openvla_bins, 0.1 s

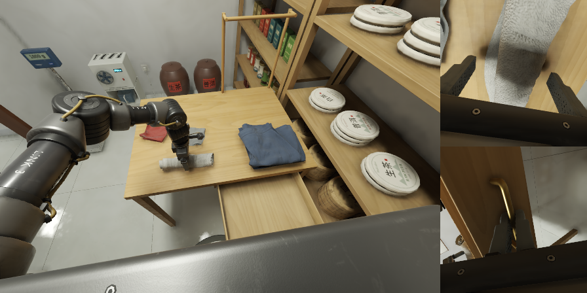R 250 442 656, -12 -37 92, 9 92 38, 8. L -162 57 779, 0 59 81, 14 80 -58, 101. Base. Head -9 54. Camera 1505, 0 -58 -81

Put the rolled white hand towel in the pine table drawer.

128 128 128 128 128 128 0 128 130 131 128 128 128 235 128 128 128 128 128
